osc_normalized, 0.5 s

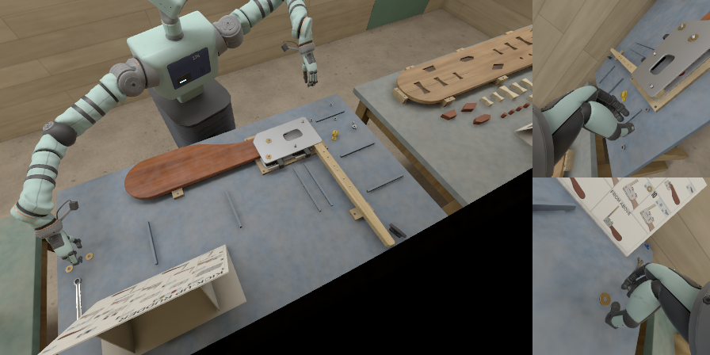R 485 -686 37, 0 0 -100, 97 -25 0, 16, tips 14 19 90, 14 60 91, 5 36 62. L 466 352 152, 1 0 -100, -98 20 -1, 12, tips 13 -27 104, 18 -52 105, 3 -51 105. Base. Camera 1046 -338 845, -41 31 -85, 64 77 -3

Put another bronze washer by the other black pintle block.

[0.024, -0.003, -0.197, -0.012, -0.005, -0.014, 0.59, 0.000, 0.000, 0.000, 0.000, 0.000, 0.000, 0.000, 0.000, 0.000, 0.000, 0.000, 0.000, 0.000, 0.000, 0.000, 0.68, 0.000, 0.000, 0.000, 0.000, 0.000, 0.000, 0.000, 0.000, 0.000, 0.000, 0.000, 0.000]
